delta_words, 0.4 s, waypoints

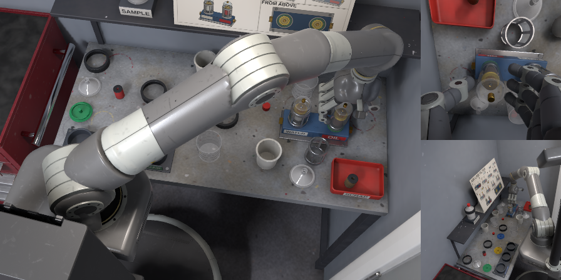R 347 1075 621, -2 100 1, -99 -2 12, 58, tips 0 -42 176, 30 38 178, 0 39 178, -30 39 178. Base. Camera 1199, -1 90 45, 100 1 0

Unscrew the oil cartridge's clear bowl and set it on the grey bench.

R left 1 cw 49t500500500i500500500r500500500 B500500500
